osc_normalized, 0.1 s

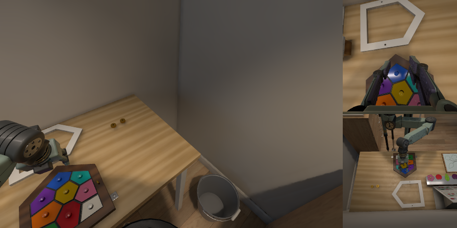R 619 244 86, 43 20 -88, 22 -97 -12, 46. Base. Camera 234 -31 532, 70 -27 -66, -36 -93 0

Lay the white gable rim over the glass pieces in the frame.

[0.121, -0.010, 0.002, 0.096, -0.015, -0.126, 0.23, 0.000, 0.000, 0.000]
